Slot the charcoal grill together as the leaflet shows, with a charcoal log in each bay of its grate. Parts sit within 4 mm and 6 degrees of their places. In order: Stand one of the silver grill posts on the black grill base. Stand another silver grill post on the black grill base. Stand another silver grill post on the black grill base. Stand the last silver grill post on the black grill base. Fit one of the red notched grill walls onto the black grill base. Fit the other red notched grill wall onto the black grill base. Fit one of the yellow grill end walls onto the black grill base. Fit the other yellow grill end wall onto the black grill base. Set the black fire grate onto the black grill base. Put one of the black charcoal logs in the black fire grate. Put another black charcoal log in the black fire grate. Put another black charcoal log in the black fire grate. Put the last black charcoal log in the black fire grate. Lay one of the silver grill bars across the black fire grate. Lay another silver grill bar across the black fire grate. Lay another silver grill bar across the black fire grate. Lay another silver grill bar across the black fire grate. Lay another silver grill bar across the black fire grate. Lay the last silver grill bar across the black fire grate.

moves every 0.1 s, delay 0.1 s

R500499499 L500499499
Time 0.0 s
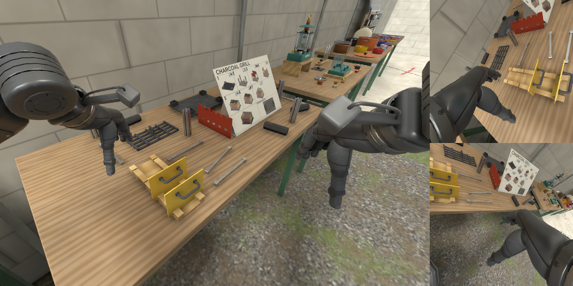C536 R544562312500600500492500600096t515488623i521606624m504606625r487607622l472604602e619540271 L443569336500600500508500400096t515512623i521394624m504394625r487393622l472396602e382552274 E495526

hold
R500500499 L500500499
Re501497498 Le500498498
Re501495497 Le500495496
Re501493496 L499499499e499493495
Re501493495 Le499494495
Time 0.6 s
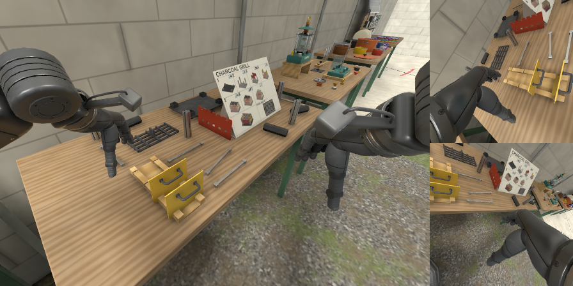C536 R544564313500600500492500600096t515488623i521606624m504606625r487607622l472604602e619541271 L443571337500600500508500400096t515512623i521394624m504394625r487393622l472396602e382553274 E495526

Re502491495 Le500493494
R499500500e502489494 Le500490493
Re502488493 Le500489492
Re502488493 Le500489492
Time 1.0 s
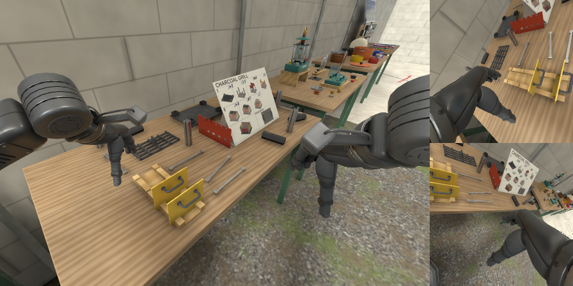C534 R543570317500600500492500600096t515488623i521606624m504606625r487607622l472604602e619544273 L442578341500600500508500400096t515512623i521394624m504394625r487393622l472396602e381556276 E495526

Re502486493 Le500487492
R500500499e502486493 L500501499e500487492
Re502485493 Le500486492
Re501484493 Le501485492
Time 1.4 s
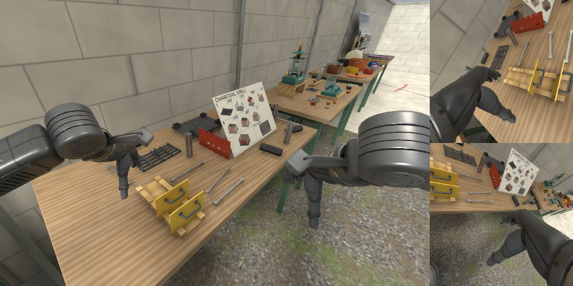C532 R543580322500600500492500600096t515488623i521606624m504606625r487607622l472604602e619548276 L442587346500600500508500400096t515512623i521394624m504394625r487393622l472396602e381561278 E495526

Re501484494 Le501485492
Re501483494 Le501485493
Re501485495 Le501486494
R500499499e501486496 Le501487494
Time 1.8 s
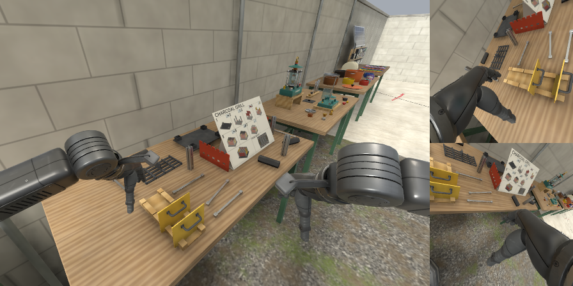C529 R542591327500600500492500600096t515488623i521606624m504606625r487607622l472604602e619552278 L441598351500600500508500400096t515512623i521394624m504394625r487393622l472396602e381565280 E495526

Re500486496 L500498499e501486494
Re500485496 Le501486494
Re500484497 Le501486495
Re500486497 Le501487496
